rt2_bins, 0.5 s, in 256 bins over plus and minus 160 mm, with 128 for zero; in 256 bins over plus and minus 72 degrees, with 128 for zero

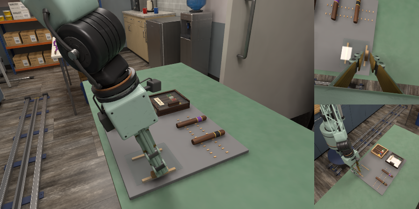R 723 -270 869, 29 0 -96, 0 -100 0, 28. Camera 586 -638 1261, 33 81 -49, 91 -40 -5

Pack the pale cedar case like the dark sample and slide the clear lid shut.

0 128 128 117 128 128 128 215
